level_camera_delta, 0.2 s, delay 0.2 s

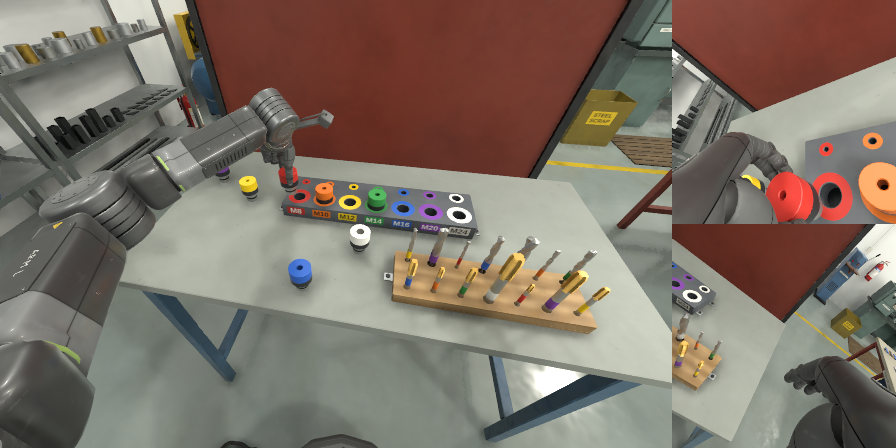R 567 180 102, 0 100 0, 24 0 97, 96, tips 15 -12 123, 21 106 124, 4 106 125, -13 107 122, -28 104 102. L -129 407 598, 0 100 -1, 27 -1 -96, 40, tips 16 -18 124, 23 -74 125, 6 -73 126, -11 -43 56, -22 -42 51. Base. Head 14 42. Camera 534, -1 70 71, 100 1 0

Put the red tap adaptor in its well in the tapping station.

R500500499500500500500 L521512514501506500485t502471492i498514497m500514495r500500500l500500500 B500500500
